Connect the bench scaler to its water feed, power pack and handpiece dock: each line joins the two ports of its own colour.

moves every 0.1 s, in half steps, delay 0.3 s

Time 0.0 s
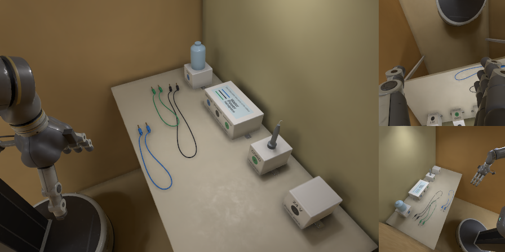C546 R423626332500600500489500599152t500408676i530590678m500590678r470590678e345504362

hold
B503500500
B511500500
B523500500
B534500500
B543500500
B551500500
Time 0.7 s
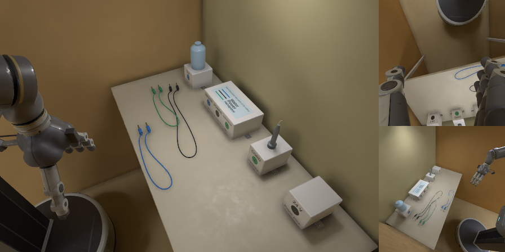C546 R428626333500600500489500599152t500408676i530590678m500590678r470590678e350504363

B557500500
B562500500
B564500500
B565500500
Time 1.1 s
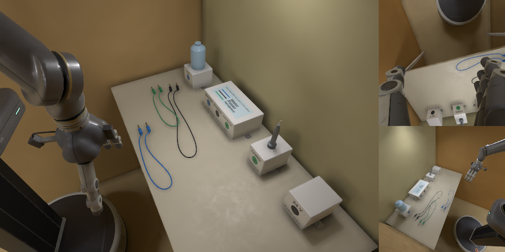C546 R446626335500600500489500599152t500408676i530590678m500590678r470590678e365504364

B563500500
B560500500
B554500500
B547500500
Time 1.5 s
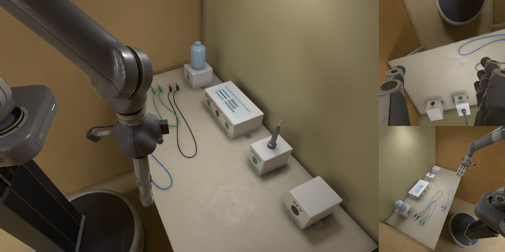C546 R478626338500600500489500599152t500408676i530590678m500590678r470590678e400504368

B538500500
B528500500
B517500500
hold
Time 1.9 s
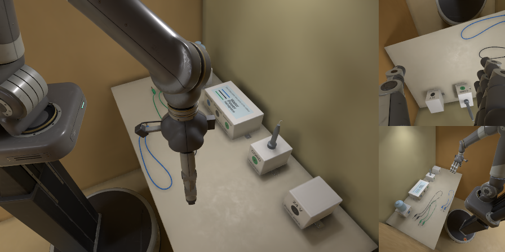C546 R498626340500600500489500599152t500408676i530590678m500590678r470590678e418504370

hold
B500500500
Ri500503499r500503499
Ri500513494r500513494
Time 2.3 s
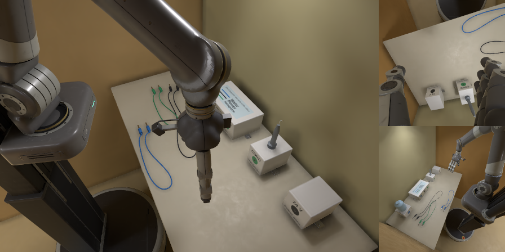C546 R504626341500600500489500599152t500408676i530590678m500590678r470590678e426504371

Ri500520490r500520490
Ri500528483r500528483
Ri500521485r500521485
Ri500511491r500511491
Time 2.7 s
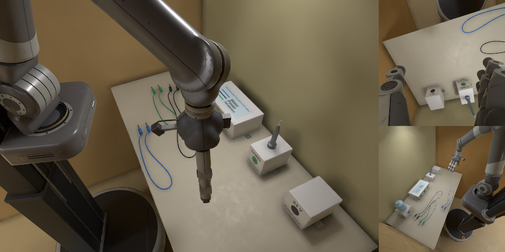C546 R504626341500600500489500599152t500408676i530598675m500590678r470598675e426504371

Ri500505496r500505496
hold
Rt500501500i500507494m500499500r500507494
R499502508500496500500t500509500m500491500
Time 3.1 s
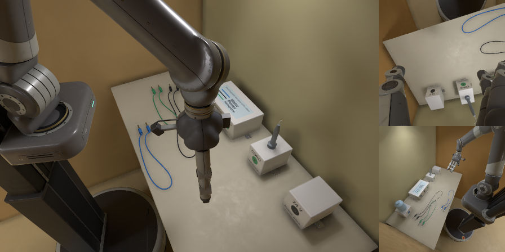C546 R504626341500600500489500599152t500407676i530618663m500590678r470618663e426504371

R496504521502492500500t500512500m500488500
R492508537502488500500t500511499m500489499
R490512555504482498500t500509499m500490499
R487514568504480498500t500508500m500489500
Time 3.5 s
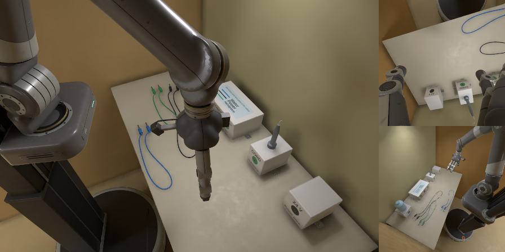C546 R504627342500600500487500599148t500413677i530624658m500584679r470624658e426504371

R484514574504480498500t500507500m500488500
R484516576504480498500t500507500m500488500
R486518578504480500500t500507500m500488500
R486518576504482500500t500507500m500488500
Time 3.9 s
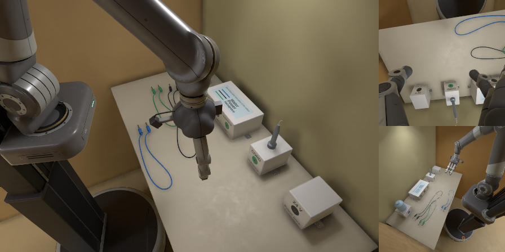C546 R501629355501600503474498597122t500424676i530625657m500570678r470625657e423503373

R486518576504482498500t500508500m500488500
R484518576506480497500t500509500m500488498
R484516578506480499500t500510500m500488492
R484518576504480500500t500510500m500488487
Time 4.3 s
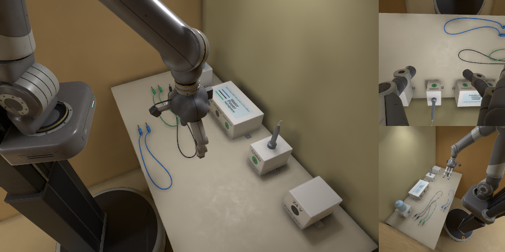C546 R498633372502600505460496592100t500432676i530625657m500555678r470625657e421502376

R484518576504480498500t500510500m500488485
R484518576506480497500t500509500m500489490
R486518576506480497500t500509498m500490495
R486520576504482500500t500511491m500491498
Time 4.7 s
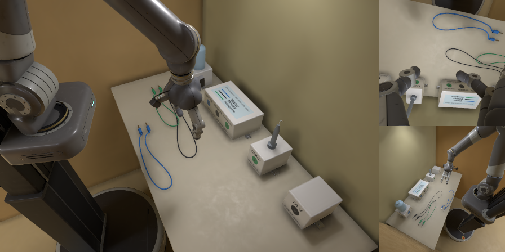C546 R494638391502600508445494583070t500443676i530625657m500536665r470625657e420502379

R486520576504482500500t500512486
R486520576506480497500t500512484m500495500
R484520574506480497500t500511489m500497500
R484520574504480498500t500509494
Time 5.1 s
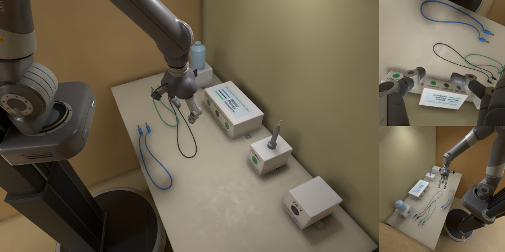C546 R491642406501599511434492575048t500455672i530625657m500526660r470625657e422502382

R486520576504480498500t500507498
R486522576506480499500t500505500
R486522576506480499500t500506501
R486522574504482498500t500504500m500497499
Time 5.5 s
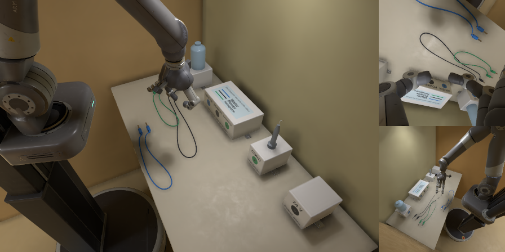C546 R488646423501599514424492564031t500468657i530625657m500523660r470625657e426504385

R486520576504482498500t500507498i500497503m500490496r500497503
R484522576506480497500t500501499i500499500m500497499r500499500e523516532
R484524574506480497500t500505498i500497502m500493497r500497502
R486522574504480498500t500499501i500502498m500506502r500502498
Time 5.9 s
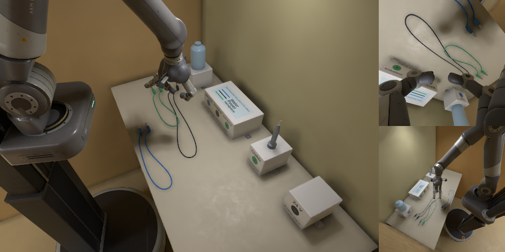C546 R484651440500599517415491552024t500474658i530625657m500521660r470625657e432507390

R486522574504480498500
R486524574506482497500
R486526574506482499500
R486524574504480500500
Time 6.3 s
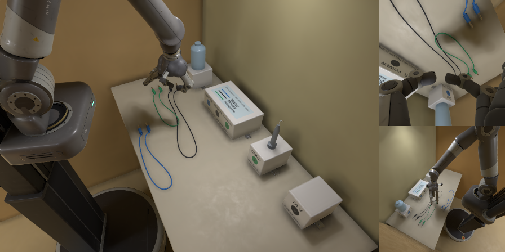C546 R481656457498598519408491537018t500477657i530623658m500518658r470623658e438511398

R486524574504480498500
R484526574506480497500
R486528574506480497500
R488528572506480497500
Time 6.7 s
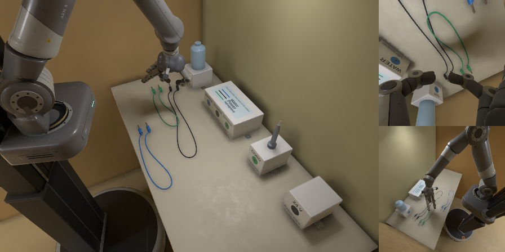C546 R478662474496598522403491523023t500476657i530624657m500522660r470624657e444517406

R486528572504482498500e513536547
R486530572504482498500e511538549
R486532572506480497500e515542545
R487534570506480497500
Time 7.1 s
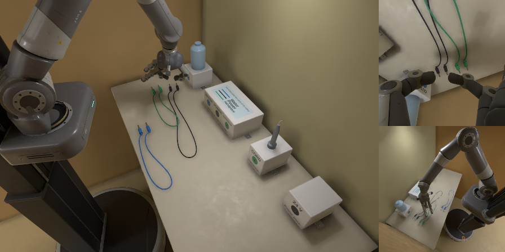C546 R475668490494597524401492508023t500476657i530624657m500522660r470624657e449525415

R489534568506482497500
R486536562506482497500
R489536551504480498500
R494532535504482498500
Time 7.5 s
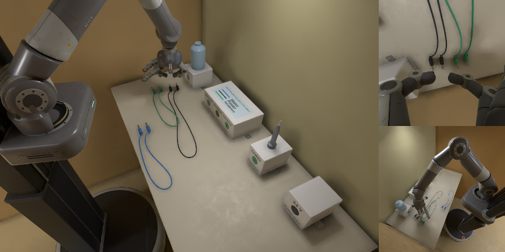C546 R471677508491596526401493491023t500476657i530624657m500522660r470624657e453537428

R498526518504488500500
R499516506504492500500
R500506500
hold
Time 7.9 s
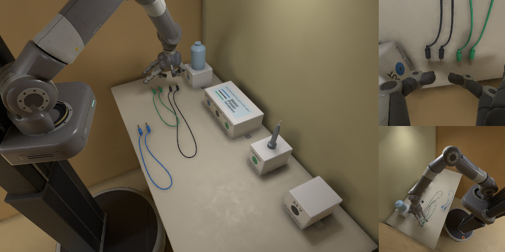C546 R469684516488596527403494478023t500476657i530624657m500522660r470624657e456546433

hold
R503528492500502500500
R504556485500504500500
R505566489500506500500
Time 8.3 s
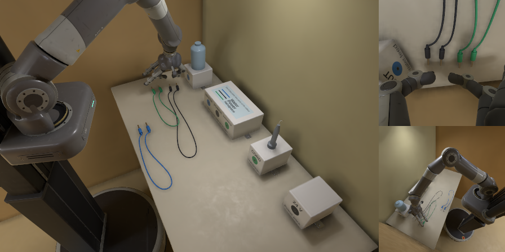C546 R469685517488595527403495476023t500476657i530624657m500522660r470624657e457547433

R502560496500506500500
R500544498
R500526498
R502514498
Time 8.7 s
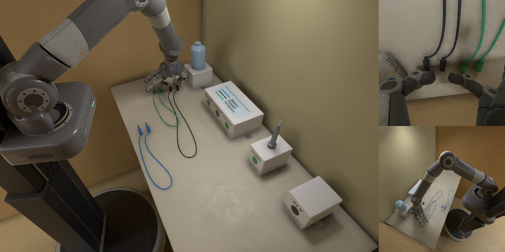C546 R470696515489596527402495479023t500476657i530624657m500522660r470624657e460553435

R504514498t500499502
R506516499
R508518499t500497504
R508520499
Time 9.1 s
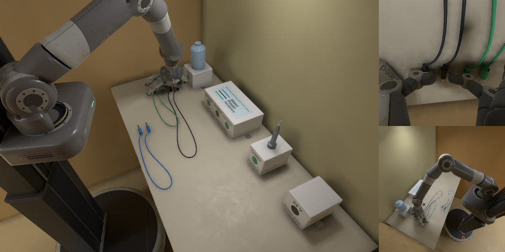C546 R471701515490595528402496480021t500478655i530624657m500522660r470624657e461557437

R508522499t500494506
R504524498t500493507
R502526498t500491508
Rt500489508
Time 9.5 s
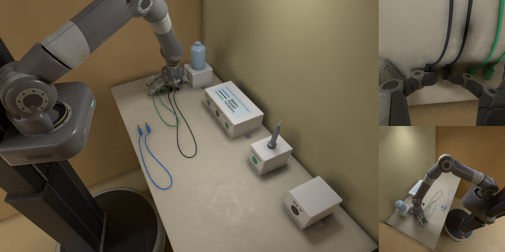C546 R473701515491595529402497480019t500480654i530624657m500522660r470624657e461558437

Rt500488509
Rt500487510
R498528496t500486510
Rt500485511
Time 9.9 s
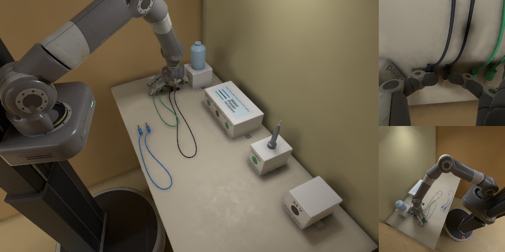C546 R473701515492595529402498480019t500480654i530624657m500522660r470624657e461558437

R496518496t500485511
R496506496t500484511
R498482498t500485510e499488492
R502454500
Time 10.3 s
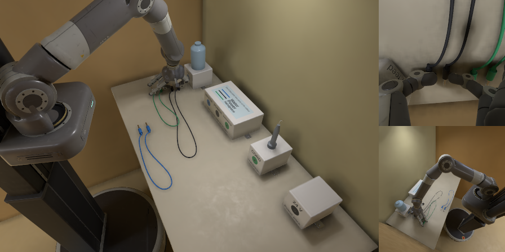C546 R473701515492595529402498480020t500479655i530624657m500522660r470624657e461558437

R500430502t500497501
R498420498t500508495
R500438496t500510493
R500462500
